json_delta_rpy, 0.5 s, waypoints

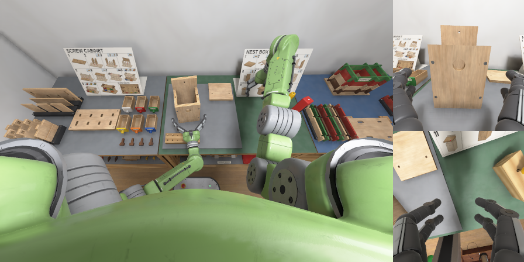R 584 -327 213, 0 1 -100, -25 -97 -1, 64, tips 18 -40 146, 18 40 146, -18 40 146, -18 -39 146. L 478 42 127, 99 14 3, 14 -99 0, 126, tips 19 91 135, 18 -91 136, -18 -91 136, -18 91 135. Base. Head 0 65. Camera 93 -1 781, 42 0 -91, 0 -100 0

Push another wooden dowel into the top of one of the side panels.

{"right": {"position": {"x": 0.1, "y": -0.2, "z": 0.0}, "thumb": {"thumb_x": 0.5, "thumb_y": -0.3, "thumb_z": 0.4}, "index": {"index_x": 0.0, "index_y": 0.1, "index_z": 0.0}, "middle": {"middle_x": 0.0, "middle_y": 0.3, "middle_z": 0.0}, "ring": {"ring_x": 0.0, "ring_y": -0.3, "ring_z": 0.0}}, "left": {"position": {"x": -1.4, "y": -0.4, "z": -0.7}, "rotation": {"roll": 0.0, "pitch": -0.1, "yaw": 0.0}, "thumb": {"thumb_x": 0.1, "thumb_y": -0.1, "thumb_z": 0.0}, "index": {"index_x": 0.0, "index_y": -0.5, "index_z": 0.2}, "middle": {"middle_x": 0.0, "middle_y": 0.1, "middle_z": 0.1}, "ring": {"ring_x": 0.0, "ring_y": -0.3, "ring_z": 0.2}}, "base": {"forward": -0.1, "left": -0.2, "turn_left": 0.0}}
